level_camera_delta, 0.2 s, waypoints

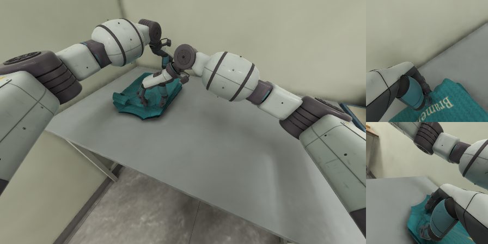R -143 353 466, -20 98 0, -98 -20 2, 50, tips 21 23 153, 30 93 154, 6 93 154. L -102 348 761, -5 99 -14, -38 -15 -91, 0, tips 21 -44 154, 29 -63 155, 6 -64 154. Base. Head 2 46. Camera 1222, 0 72 70, 100 0 0

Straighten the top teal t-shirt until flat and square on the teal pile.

R501502500500500500501t502498500i500500500m500500500 L501500505501500500500t502479493i500512495m500505497 B500500500
